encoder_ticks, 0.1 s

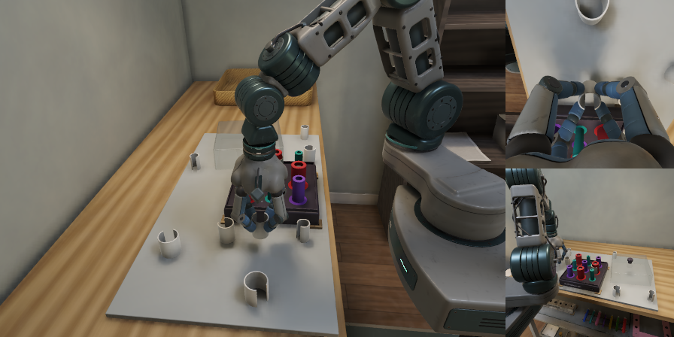R joints 68 -95 19 116 2 45 66, 440 -8 90, 2 -2 -100, 76 -65 3, 30, tips 0 -25 157, 24 0 158, 0 25 157, -25 0 157. Torso joints 578. Base. Camera 370 536 552, 12 -84 -52, -99 -12 -4
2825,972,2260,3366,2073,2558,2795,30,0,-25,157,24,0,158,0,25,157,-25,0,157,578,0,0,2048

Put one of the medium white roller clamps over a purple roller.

2832,972,2176,3370,2116,2631,2763,16,0,-17,154,10,0,151,0,14,152,-12,0,152,578,0,0,2048
